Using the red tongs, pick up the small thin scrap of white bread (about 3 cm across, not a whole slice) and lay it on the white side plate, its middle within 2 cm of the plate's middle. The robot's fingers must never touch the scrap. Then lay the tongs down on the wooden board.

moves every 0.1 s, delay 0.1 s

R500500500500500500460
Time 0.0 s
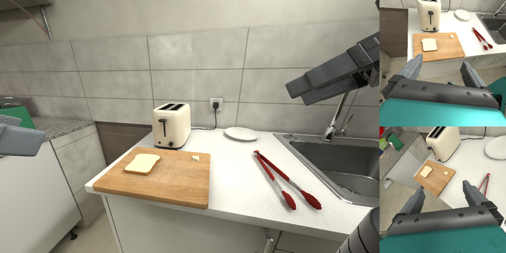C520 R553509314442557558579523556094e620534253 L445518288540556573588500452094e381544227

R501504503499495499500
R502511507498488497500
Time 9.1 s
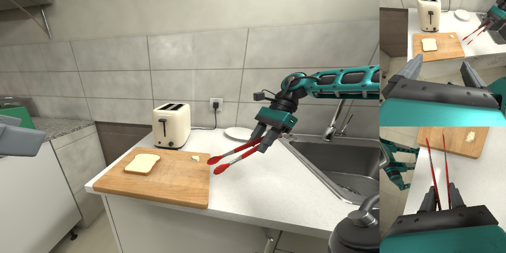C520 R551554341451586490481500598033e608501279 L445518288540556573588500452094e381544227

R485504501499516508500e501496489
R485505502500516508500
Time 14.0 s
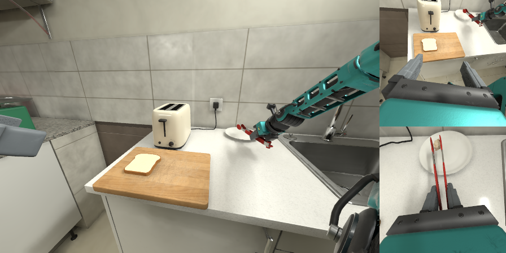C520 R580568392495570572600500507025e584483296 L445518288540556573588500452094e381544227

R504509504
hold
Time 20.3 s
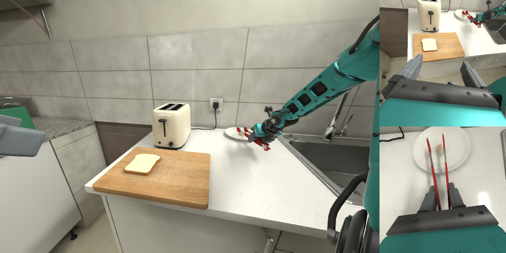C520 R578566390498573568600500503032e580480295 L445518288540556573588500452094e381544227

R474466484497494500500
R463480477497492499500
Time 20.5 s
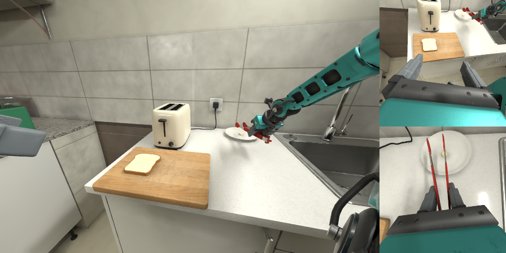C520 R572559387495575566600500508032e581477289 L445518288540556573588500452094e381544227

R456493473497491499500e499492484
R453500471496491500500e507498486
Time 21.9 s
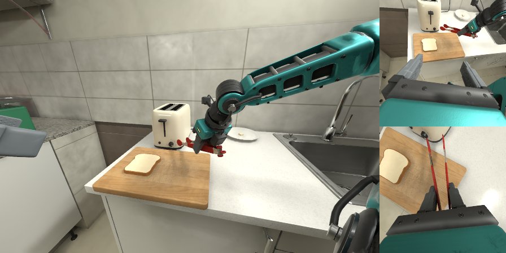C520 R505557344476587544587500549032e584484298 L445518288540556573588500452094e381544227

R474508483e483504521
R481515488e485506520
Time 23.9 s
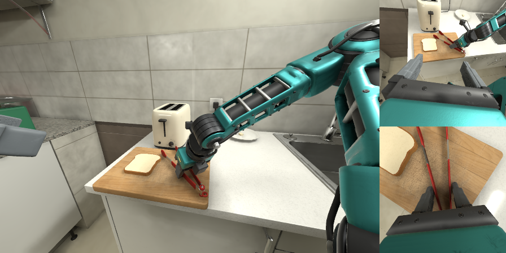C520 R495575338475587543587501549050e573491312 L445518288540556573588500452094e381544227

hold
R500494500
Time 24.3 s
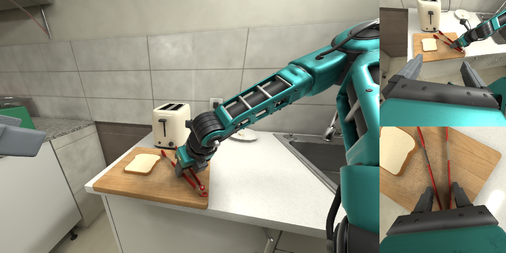C520 R495571338475586544587500549050e575490311 L445518288540556573588500452094e381544227

R500462499507500504540
R501458497509500505540
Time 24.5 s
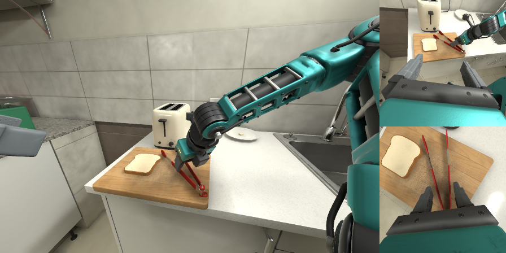C520 R495563338472583548587500549061e578488307 L445518288540556573588500452094e381544227

R503459495510500506533
R504465494509500505500
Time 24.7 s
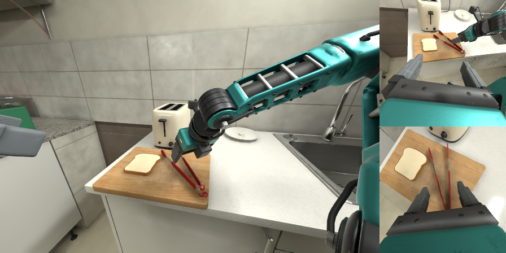C520 R496553337468578554587501549079e583488303 L445518288540556573588500452094e381544227

R504471495507500504500
R502481496505500502500
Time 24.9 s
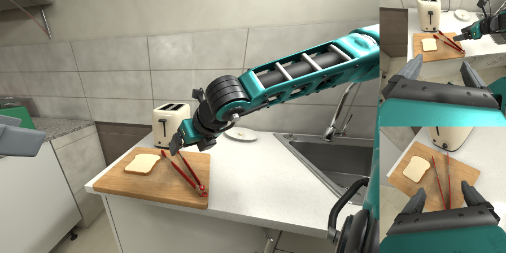C520 R497547335466573559587501550094e587488299 L445518288540556573588500452094e381544227

R501492498
hold
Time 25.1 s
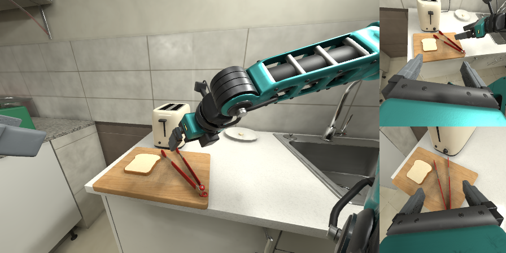C520 R497545335466572560587500549094e588488298 L445518288540556573588500452094e381544227

hold
hold
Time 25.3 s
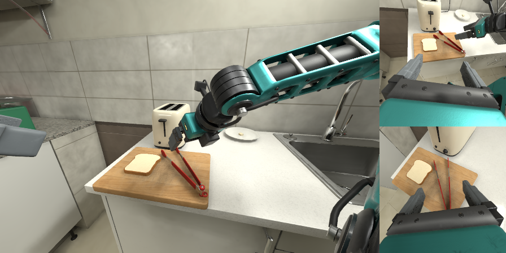C520 R497545335466572560587500549094e588488298 L445518288540556573588500452094e381544227

hold
hold
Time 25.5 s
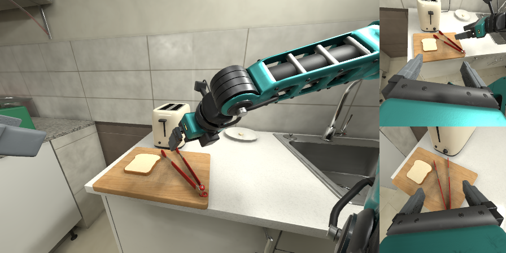C520 R497545335466572560587500549094e588488298 L445518288540556573588500452094e381544227

hold
hold
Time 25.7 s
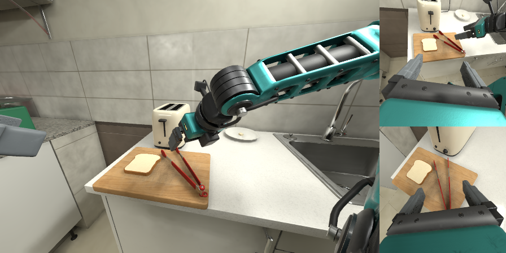C520 R497545335466572560587500549094e588488298 L445518288540556573588500452094e381544227

hold
hold
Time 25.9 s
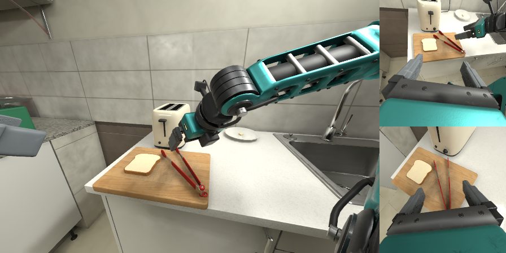C520 R497545335466572560587500549094e588488298 L445518288540556573588500452094e381544227

done
